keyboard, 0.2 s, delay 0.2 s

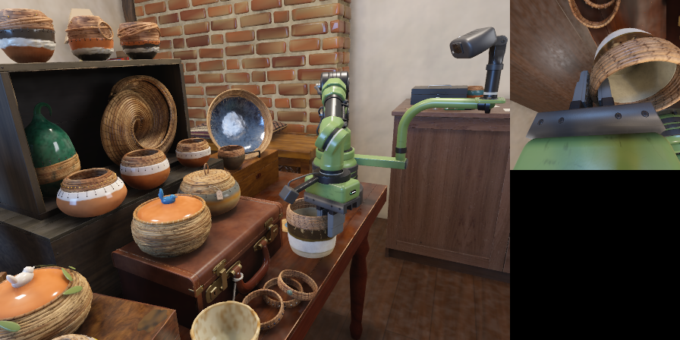R 134 321 604, 0 100 -1, -64 0 76, 12. Camera 1081, -2 30 95, 100 6 0

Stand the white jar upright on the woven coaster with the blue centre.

> d3 f1 w43 x12
